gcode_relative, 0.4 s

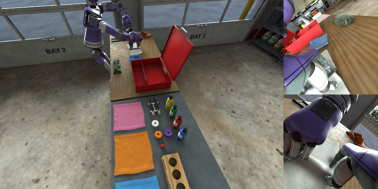R 499 -83 875, 0 2 -100, 1 100 2, 15, tips 15 27 124, 15 69 126, 6 44 73, -10 40 66. L 391 -85 876, 0 -3 -100, 0 100 -3, 15, tips 15 -27 124, 15 -70 126, 7 -44 74, -10 -40 66. Base. Camera 277 -1669 1734, 10 64 -76, 98 -18 -2

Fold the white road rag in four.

T1 G91 G1 X0.3 Y-0.1 Z0.9 A0.0 B0.0 C0.0 S0.0
T1 M100 (thumb) 2.1 22.9 -6.2
T1 M100 (index) 3.0 -20.3 -6.1
T1 M100 (middle) 0.1 -0.2 -2.9
T1 M100 (ring) 0.0 0.0 -2.6
T2 G91 G1 X0.1 Y0.0 Z1.6 A0.0 B0.0 C0.0 S0.0
T2 M100 (thumb) 1.6 -21.7 -6.1
T2 M100 (index) 3.0 19.9 -6.0
T2 M100 (middle) 0.1 0.7 -2.6
T2 M100 (ring) 0.0 0.0 -2.6
